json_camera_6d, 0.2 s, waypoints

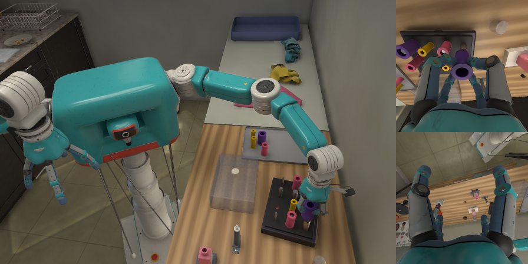R -305 96 662, 8 75 66, 95 -27 19, 126, tips 0 -73 123, 72 0 123, 0 72 123, -72 0 123. L 349 231 914, 7 74 67, 41 59 -70, 29, tips 0 22 121, 21 0 122, 0 -21 122, -21 0 122. Base. Camera 969, -8 -75 -66
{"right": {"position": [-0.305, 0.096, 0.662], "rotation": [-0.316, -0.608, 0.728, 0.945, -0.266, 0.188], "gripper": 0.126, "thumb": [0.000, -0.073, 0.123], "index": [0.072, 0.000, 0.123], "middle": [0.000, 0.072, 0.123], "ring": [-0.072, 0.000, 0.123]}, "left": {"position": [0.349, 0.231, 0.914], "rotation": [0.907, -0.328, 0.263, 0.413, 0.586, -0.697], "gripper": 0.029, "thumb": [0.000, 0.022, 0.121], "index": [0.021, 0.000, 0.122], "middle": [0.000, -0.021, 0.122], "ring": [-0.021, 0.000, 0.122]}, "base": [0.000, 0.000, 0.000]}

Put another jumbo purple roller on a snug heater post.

{"right": {"position": [-0.304, 0.095, 0.663], "rotation": [-0.315, -0.608, 0.728, 0.946, -0.266, 0.187], "gripper": 0.126, "thumb": [0.000, -0.073, 0.123], "index": [0.072, 0.000, 0.123], "middle": [0.000, 0.072, 0.123], "ring": [-0.072, 0.000, 0.123]}, "left": {"position": [0.350, 0.237, 0.914], "rotation": [0.907, -0.330, 0.263, 0.415, 0.582, -0.700], "gripper": 0.014, "thumb": [0.000, -0.007, 0.102], "index": [-0.019, 0.000, 0.089], "middle": [0.000, 0.019, 0.090], "ring": [0.018, 0.000, 0.090]}, "base": [0.000, 0.000, 0.000]}
